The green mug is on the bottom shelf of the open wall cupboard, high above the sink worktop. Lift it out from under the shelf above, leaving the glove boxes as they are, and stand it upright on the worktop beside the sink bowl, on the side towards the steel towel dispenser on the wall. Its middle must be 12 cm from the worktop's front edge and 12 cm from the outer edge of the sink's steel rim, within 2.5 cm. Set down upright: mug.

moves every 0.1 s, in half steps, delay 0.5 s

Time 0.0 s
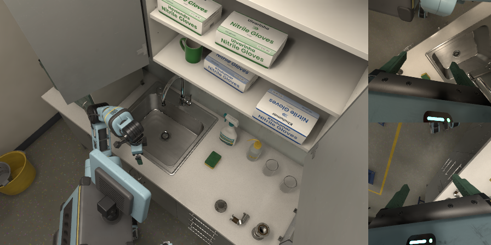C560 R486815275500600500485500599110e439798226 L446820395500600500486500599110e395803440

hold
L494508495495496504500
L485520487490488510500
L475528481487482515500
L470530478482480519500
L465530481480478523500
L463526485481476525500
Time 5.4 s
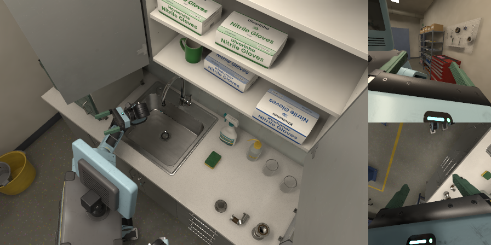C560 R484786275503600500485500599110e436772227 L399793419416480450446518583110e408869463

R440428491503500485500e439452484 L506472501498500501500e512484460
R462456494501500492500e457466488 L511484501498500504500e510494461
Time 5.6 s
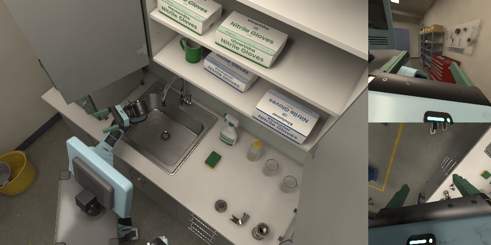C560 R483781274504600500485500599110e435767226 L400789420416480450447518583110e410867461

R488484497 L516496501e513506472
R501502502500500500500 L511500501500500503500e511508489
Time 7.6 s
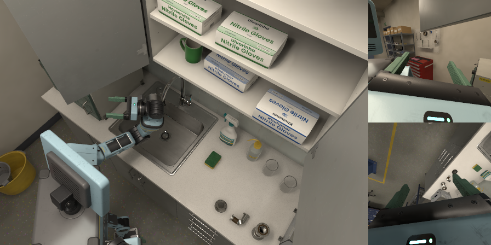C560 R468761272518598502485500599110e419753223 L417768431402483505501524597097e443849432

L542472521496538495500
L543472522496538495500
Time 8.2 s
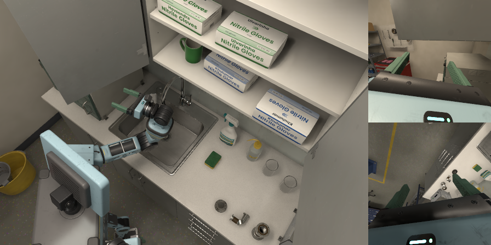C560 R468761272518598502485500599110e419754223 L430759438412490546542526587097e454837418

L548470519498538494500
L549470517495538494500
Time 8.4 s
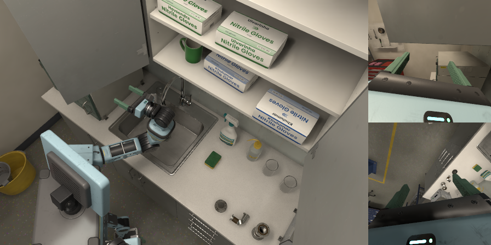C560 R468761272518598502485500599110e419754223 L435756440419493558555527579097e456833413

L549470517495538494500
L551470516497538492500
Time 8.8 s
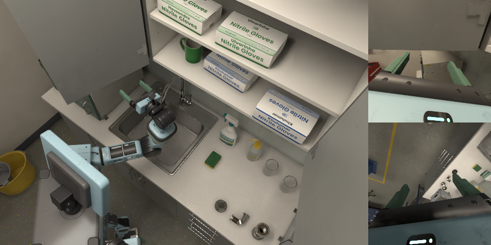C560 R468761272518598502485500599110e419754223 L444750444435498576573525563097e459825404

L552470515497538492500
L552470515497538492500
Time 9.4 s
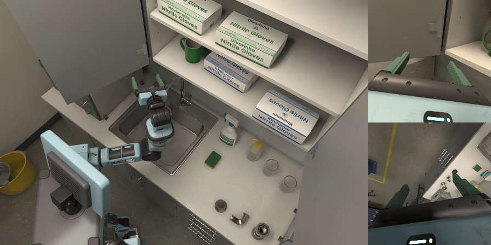C560 R468760272518598502485500599110e419753223 L462740450476506597595520523097e460812395

L556476523497536492500
L557476527498536494500
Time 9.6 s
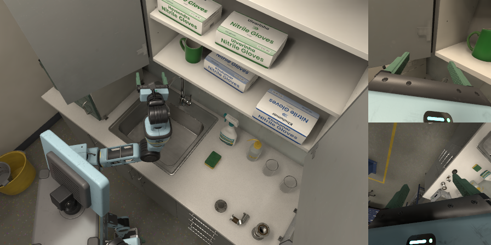C560 R468761272518598502485500599110e419753223 L466738451486508599598518512097e459808393

L556480530497534492500
L556482533497532492500e490474520
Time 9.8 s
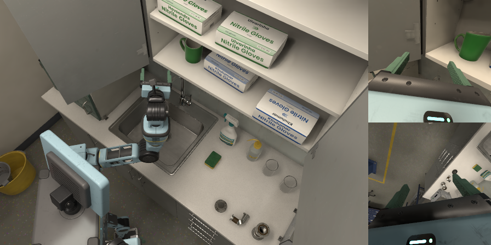C560 R468761272518598502485500599110e419753223 L473735453501510600599515498097e459804391

L555486535497532492500
L554488539498530494500
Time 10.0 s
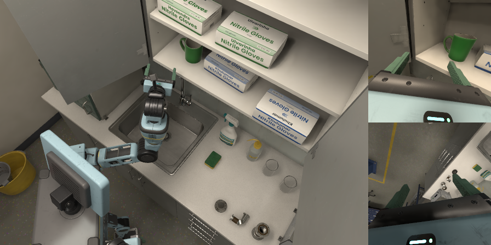C560 R468761272518598502485500599110e419753223 L479732455514511598598511485097e458800390

L545486538498526494500
L539492533498522494500
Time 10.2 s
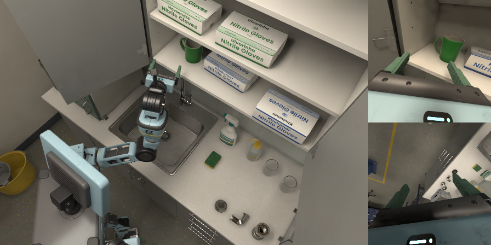C560 R468761272518598502485500599110e419753223 L486729459530512595595508469097e456797391

L530494525499518496500
L522498518500514497500
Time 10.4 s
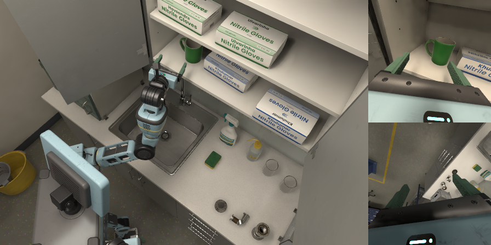C560 R468761272518598502485500599110e419754223 L493728463541513590591505458097e455794394

L510498510
hold
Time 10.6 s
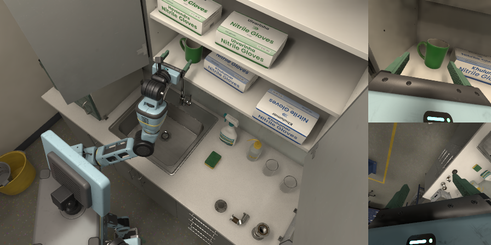C560 R468760272518598503485500599110e419754223 L498726467550513585586502449097e454791396

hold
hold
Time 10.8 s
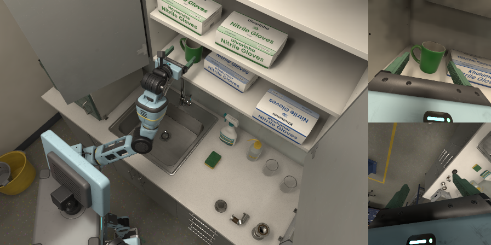C560 R468760272518598503485500599110e419754223 L501726470556512582582501443097e453789398

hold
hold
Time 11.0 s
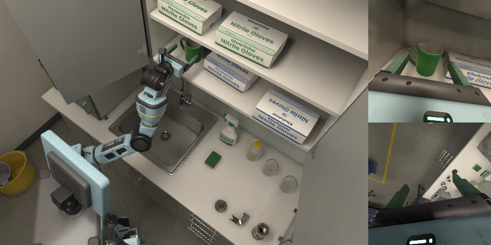C560 R468761272518598503485500599110e419754223 L503726471559512580581500441097e452789399

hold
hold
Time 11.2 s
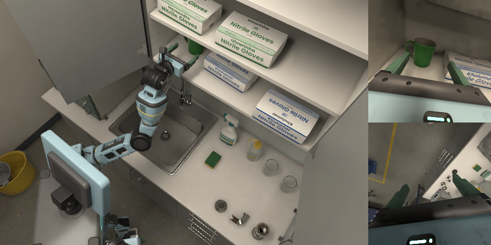C560 R468761272518598502485500599110e419754223 L503725471559512580580500441097e452789399

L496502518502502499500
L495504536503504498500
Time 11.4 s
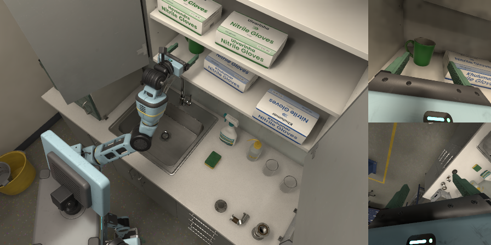C560 R468761272518598503485500599110e419754223 L503725471559512580580500441097e452789399

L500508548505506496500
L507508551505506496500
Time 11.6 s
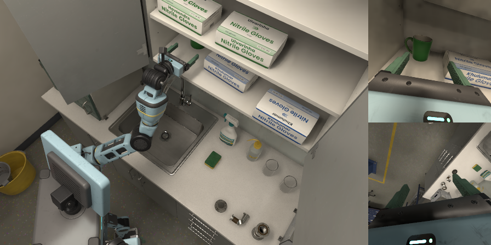C560 R468761272518598502485500599110e419754223 L503725471559512580580500441097e452789399

L513508546505504496500
L517504538505504496500
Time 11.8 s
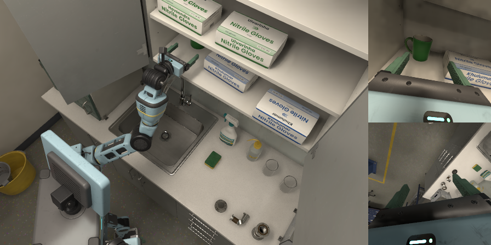C560 R468761272518598503485500599110e419754223 L502725472559511580580500440097e452789400

L517504528503504498500
L513500520
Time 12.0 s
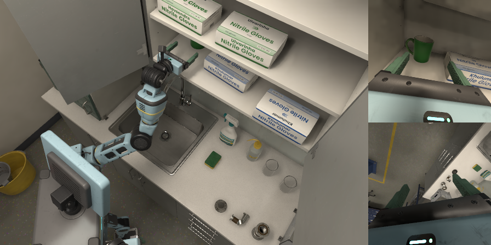C560 R468761272518598503485500599110e419754223 L502726476561510579579500439097e452790402

L507500509
hold
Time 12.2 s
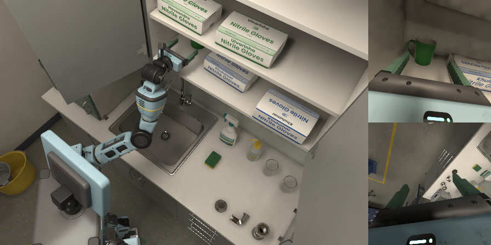C560 R468761272518598502485500599110e419754223 L503727482562507578578500437097e452790405

hold
hold
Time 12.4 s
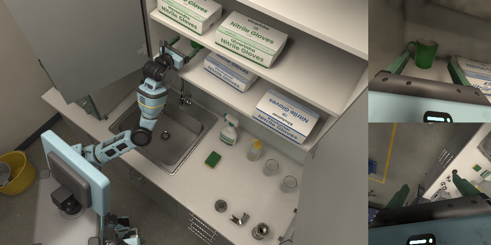C560 R468761272518598503485500599110e419754223 L505727485564505577577500436097e451790408

L512500519502500499500
L521500537503498498500
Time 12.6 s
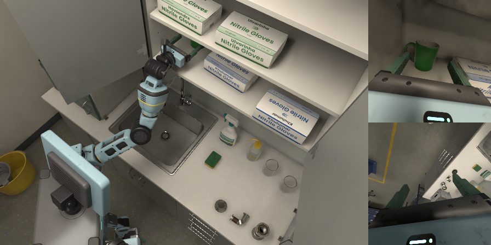C560 R468761272518598502485500599110e419754223 L506727487564505577577500436097e451790408

L524500550503496498500
L524498547503496498500
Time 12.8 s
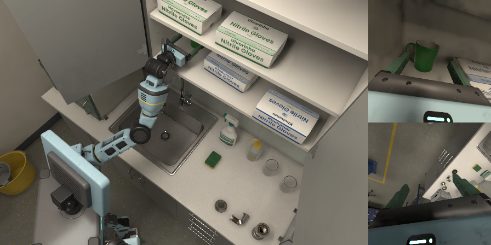C560 R468761272518598503485500599110e419754223 L506728487564505577577500436097e451790408

L524496540
L521498530502500499500
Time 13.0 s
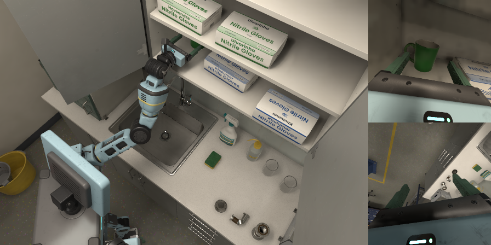C560 R468761272518598503485500599110e419754223 L507727487564505577577500436097e450789409

L517498522
L516500518
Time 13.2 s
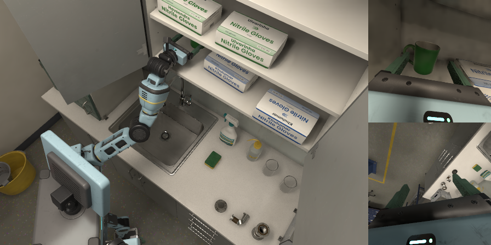C560 R468761272518598503485500599110e419754223 L509728492563503577577500437097e448788413

L511500514
L507504509e467474516
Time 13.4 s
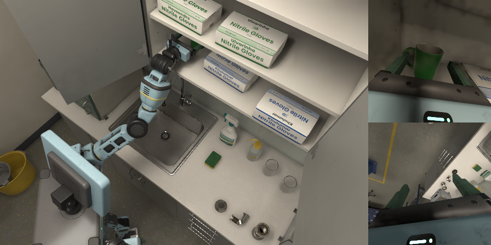C560 R468761272518598502485500599110e419754223 L512728497562502578578500438097e444784417

L504504505e483488508
hold
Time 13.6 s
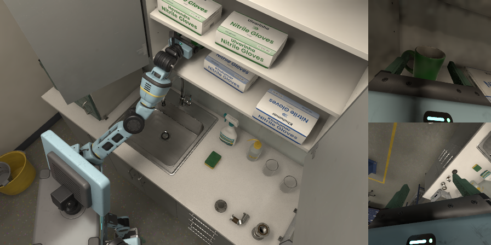C560 R468761272518598503485500599110e419754223 L514727500562502578578500438097e440781420

hold
hold
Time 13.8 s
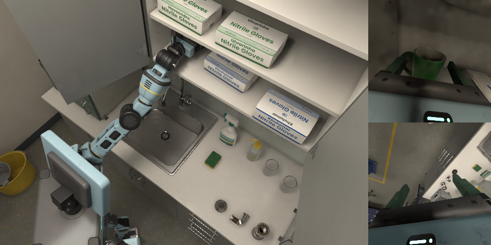C560 R468761272518598503485500599110e419754223 L515727502562502578578500438097e435776422

hold
hold
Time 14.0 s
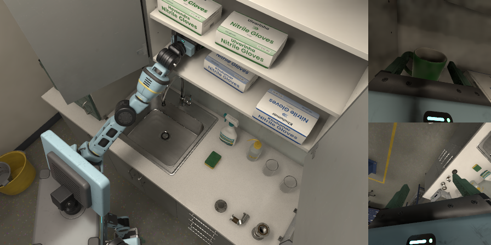C560 R468761272518598503485500599110e419754223 L516728503562502578578500438097e433775423

L500500500500500500460
L500500500500500500460
